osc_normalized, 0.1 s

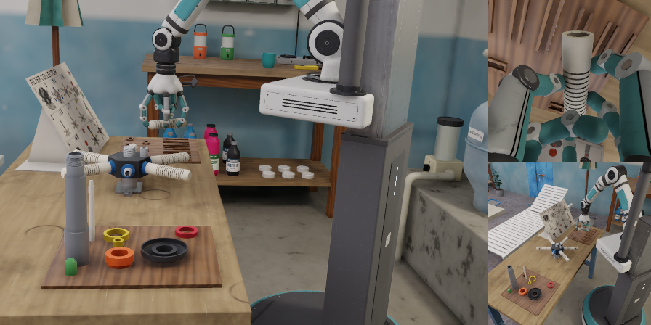R 555 81 105, 1 0 -100, -8 100 0, 54, tips 0 -20 145, 42 -12 148, 16 22 148, -35 47 147, 20 7 93. Base. Camera -483 1528 482, 44 -85 -27, -88 -47 6

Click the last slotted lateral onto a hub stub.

[-0.068, 0.147, 0.043, 0.002, -0.002, 0.091, 0.50, 0.000, 0.000, 0.000, 0.000, 0.000, 0.000, 0.000, 0.000, 0.000, 0.000, 0.000, 0.000, 0.000, 0.000, 0.000, 0.000, 0.000, 0.000]
